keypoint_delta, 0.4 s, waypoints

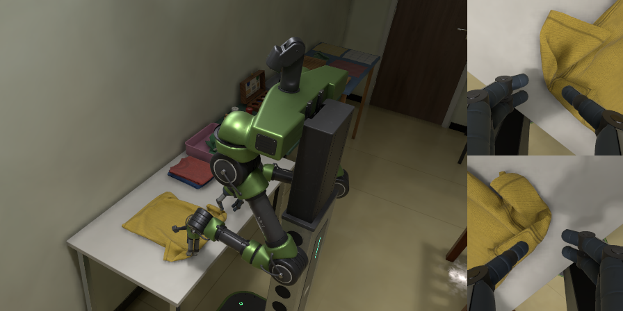R 72 1255 1469, -12 99 7, 95 9 31, 40, tips 0 -29 146, 12 28 146, -12 28 147. L -77 1255 1217, -12 99 7, -21 -9 97, 41, tips 0 29 146, 12 -28 147, -12 -28 147. Base. Camera 1328, 4 55 83, 100 -8 0

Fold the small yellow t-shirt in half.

R520460532508504489516499496t500500500i500500500m500500500 L489468479512504491508499499t500500500i500500500m500500500 B500500500
